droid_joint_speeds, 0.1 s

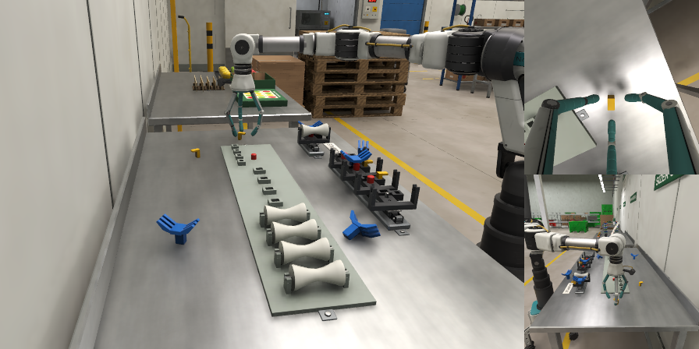R joints 91 84 -87 50 -90 89 -43, 431 -760 31, -1 0 -100, -99 -16 1, 57, tips 0 -34 199, 31 18 199, -30 18 200. Torso joints 292. Base. Camera 1168 483 438, -51 -78 -37, -84 55 2

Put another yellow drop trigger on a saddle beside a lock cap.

[0.00, 0.00, 0.00, 0.00, 0.00, 0.00, 0.00, 0.79, 0.000, 0.042, 0.000, -0.032, -0.019, 0.001, 0.033, -0.019, 0.000, 0.000, 0.000, 0.000, 0.00]
